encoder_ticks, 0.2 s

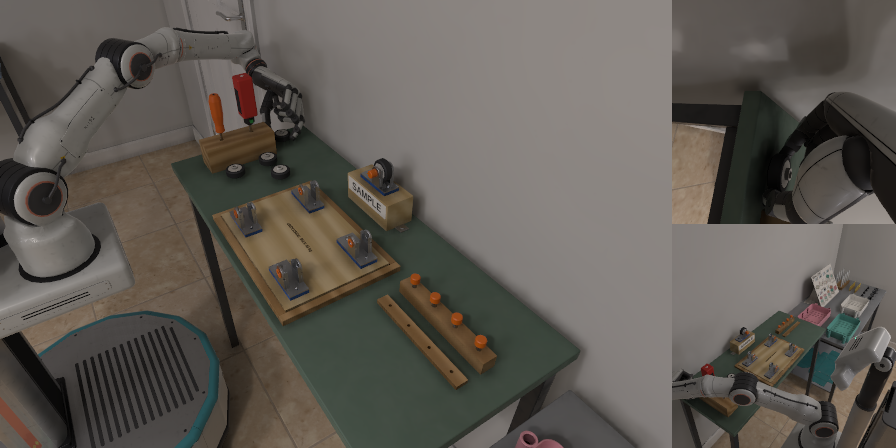R joints -29 57 50 -92 118 16, 696 142 20, -43 -57 -70, 79 -61 0, 24, tips 21 36 176, 22 100 177, 9 61 101, -14 57 90, -30 56 81. Torso joints 356. Base. Camera 202 -1008 665, 39 68 -62, 85 -52 -3
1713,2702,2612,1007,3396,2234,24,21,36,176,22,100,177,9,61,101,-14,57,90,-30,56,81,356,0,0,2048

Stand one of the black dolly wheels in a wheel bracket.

1713,2700,2608,1004,3400,2227,9,23,59,170,24,77,173,9,61,96,-14,57,86,-29,57,78,356,0,0,2048
